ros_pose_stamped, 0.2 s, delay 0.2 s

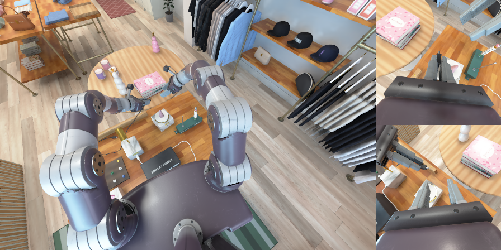R 617 -138 1035, 36 61 -71, 86 -50 0, 45. L 614 -25 1004, 43 -64 -64, -83 -56 0, 12. Base. Camera 6 -28 1666, 47 -20 -86, -40 -92 0
right_pose: {position: {x: 0.6172, y: -0.1382, z: 1.0352}, orientation: {x: -0.801, y: -0.460, z: -0.332, w: 0.191}}
right_gripper: {position: 0.0448}
left_pose: {position: {x: 0.6138, y: -0.0247, z: 1.0038}, orientation: {x: 0.801, y: -0.421, z: 0.376, w: 0.200}}
left_gripper: {position: 0.0118}
base: {forward: 0.0000, left: 0.0000, turn_left: 0.000}

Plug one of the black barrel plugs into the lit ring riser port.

right_pose: {position: {x: 0.6181, y: -0.1353, z: 1.0351}, orientation: {x: -0.801, y: -0.461, z: -0.331, w: 0.191}}
left_pose: {position: {x: 0.6146, y: -0.0219, z: 1.0034}, orientation: {x: 0.801, y: -0.421, z: 0.376, w: 0.201}}
left_gripper: {position: 0.0000}
base: {forward: -0.0074, left: -0.0181, turn_left: 0.032}
